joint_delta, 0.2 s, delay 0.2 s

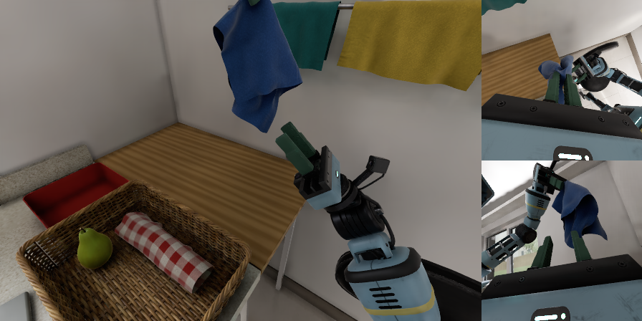R joints 51 9 -26 101 -34 37 89, 495 -7 1220, 12 70 70, 99 -17 0, 36. L joints 144 18 -71 61 108 -97 -2, 532 65 1413, 32 -43 -84, -83 -55 -4, 11. Torso joints 458. Base. Head 10 35. Camera 169 15 1392, 81 14 -57, 17 -99 0

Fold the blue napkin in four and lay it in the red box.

R517496489504496478508497 L500500500500500500500496 E500499
